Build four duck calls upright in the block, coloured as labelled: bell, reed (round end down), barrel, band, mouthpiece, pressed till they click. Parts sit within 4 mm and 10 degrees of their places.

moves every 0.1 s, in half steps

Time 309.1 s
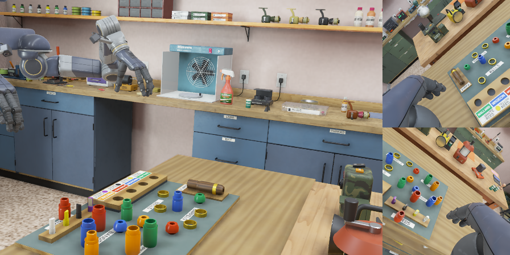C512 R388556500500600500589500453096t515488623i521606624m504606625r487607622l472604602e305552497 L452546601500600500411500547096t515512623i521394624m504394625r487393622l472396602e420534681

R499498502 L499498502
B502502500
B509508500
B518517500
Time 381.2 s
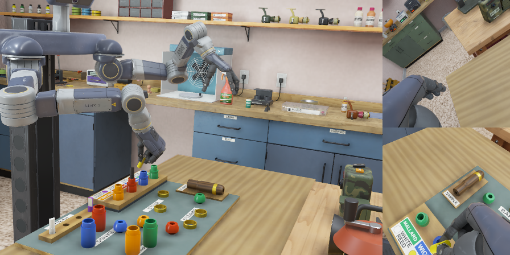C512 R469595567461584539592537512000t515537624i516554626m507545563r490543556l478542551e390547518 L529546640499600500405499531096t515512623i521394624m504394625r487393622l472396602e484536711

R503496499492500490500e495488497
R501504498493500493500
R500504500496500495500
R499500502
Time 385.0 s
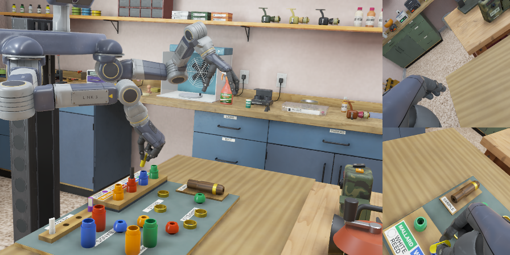C512 R470593569474593524597524510000t516537624i516554626m507545563r490543556l478542551e388543517 L529546640499600500405499531096t515512623i521394624m504394625r487393622l472396602e484536711

R495492497475494476500
R494500501475494476500
R492504504475494473500
R490506508478494475500
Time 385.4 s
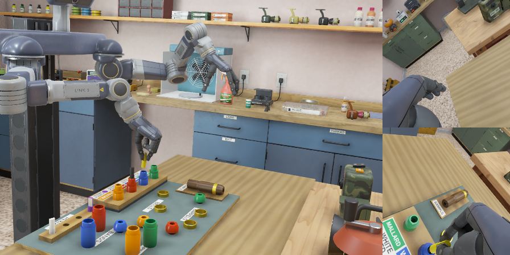C512 R470593568492600505599507511000t516537624i516554626m507545563r490543556l478542551e384540515 L529546640499600500405499531096t515512623i521394624m504394625r487393622l472396602e484536711

R490504508486496485500
hold
hold
hold
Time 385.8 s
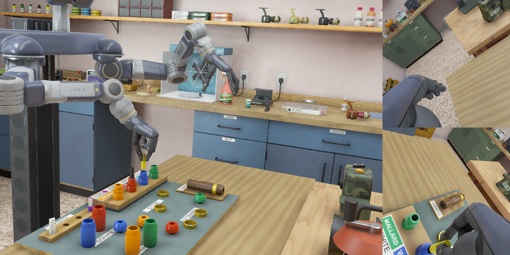C512 R469594569499600499599502513000t516537624i516554626m507545563r490543556l478542551e383540515 L529546640499600500405499531096t515512623i521394624m504394625r487393622l472396602e484536711

R500500500
R500504500
R498506499
R497508501
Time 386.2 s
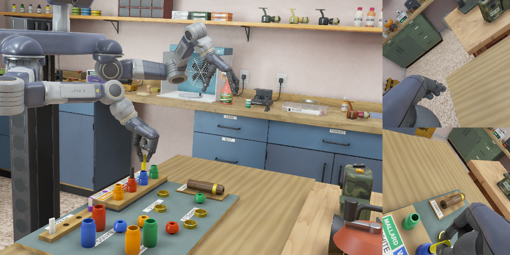C512 R469595569498600499599502513000t516537624i516554626m507545563r490543556l478542551e383541515 L529546640499600500405499531096t515512623i521394624m504394625r487393622l472396602e484536711

R497510501
R499510502e498504499
R500510500
R497510501
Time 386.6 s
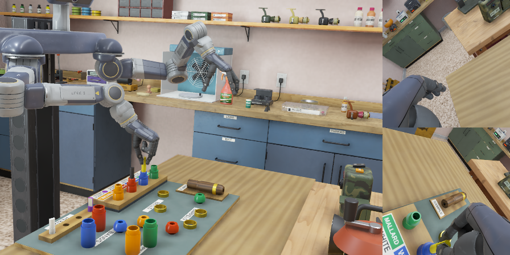C512 R469596569499600499599502513000t516537624i516554626m507545563r490543556l478542551e383542515 L529545640499600500405499531096t515512623i521394624m504394625r487393622l472396602e484536711

R497510501
R497510501
R498512499t501512496i503486494
R498512499t501513496i503485494
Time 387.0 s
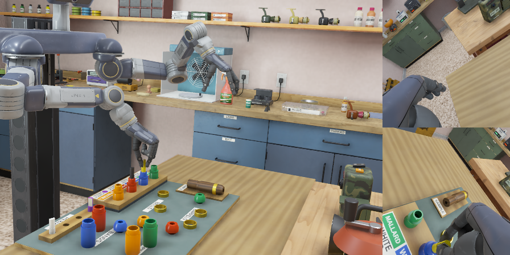C512 R469599569498600499599502513000t515537624i516554626m507545563r490543556l478542551e383543515 L529546640499600500405499531096t515512623i521394624m504394625r487393622l472396602e484536711

R497512501
R497512501
R497512501
R497516501500500500500e503502499
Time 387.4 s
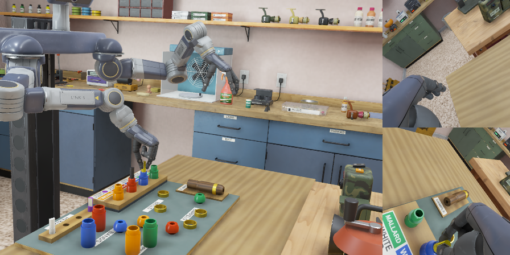C512 R469600569499600499599501513000t515538624i518554626m507545563r490543556l478542551e383545516 L528545640499600500405499531096t515512623i521394624m504394625r487393622l472396602e484536711

R498520499
R498524499
R498530499
R498534499
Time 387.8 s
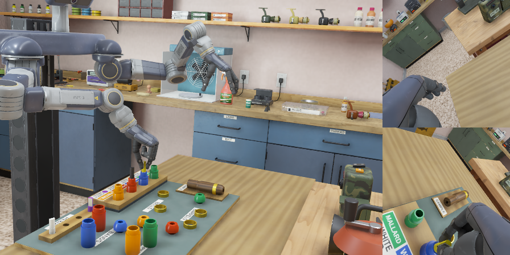C512 R469600569500600499599500513000t514538624i518554626m507545563r490543556l478542551e383544515 L528545640500600500405500531096t515512623i521394624m504394625r487393622l472396602e484536711

R498538499
R501502498
hold
R501504498501500498500
